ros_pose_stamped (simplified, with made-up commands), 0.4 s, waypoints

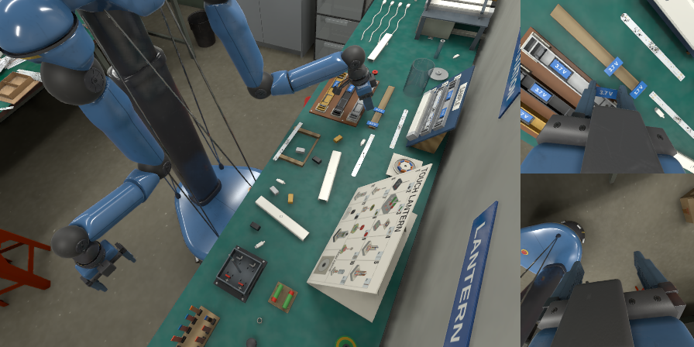R 166 -483 68, 1 -5 -100, 0 -100 5, 94. L 449 510 56, 29 23 -93, 64 -77 1, 40. Base. Camera 727 -350 908, -41 37 -83, 78 61 -12
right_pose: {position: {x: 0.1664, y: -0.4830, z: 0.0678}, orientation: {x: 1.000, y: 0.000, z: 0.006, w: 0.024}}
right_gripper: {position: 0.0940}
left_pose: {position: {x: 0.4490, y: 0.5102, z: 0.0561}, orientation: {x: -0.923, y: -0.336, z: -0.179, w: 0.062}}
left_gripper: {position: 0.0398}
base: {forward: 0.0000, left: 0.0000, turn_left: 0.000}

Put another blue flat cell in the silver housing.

right_pose: {position: {x: 0.1666, y: -0.4828, z: 0.0679}, orientation: {x: 1.000, y: 0.000, z: 0.006, w: 0.024}}
left_pose: {position: {x: 0.4238, y: 0.5129, z: 0.0514}, orientation: {x: -0.977, y: -0.095, z: -0.189, w: 0.017}}
left_gripper: {position: 0.0299}
base: {forward: 0.0002, left: 0.0001, turn_left: 0.000}
